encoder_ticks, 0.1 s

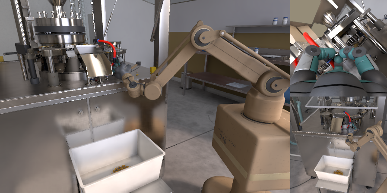R joints 14 59 140 -127 54 -74, 726 -322 1054, 41 -77 49, 10 -50 -86, 11, tips 0 -19 110, 12 7 111, -12 7 112. Torso joints 24. Camera 652 754 1236, -7 -94 -34, -100 8 0
2211,2720,3644,599,2664,1203,11,0,-19,110,12,7,111,-12,7,112,24

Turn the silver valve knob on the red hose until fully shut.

2211,2720,3644,599,2664,1203,9,0,-19,109,8,5,109,-13,8,111,24
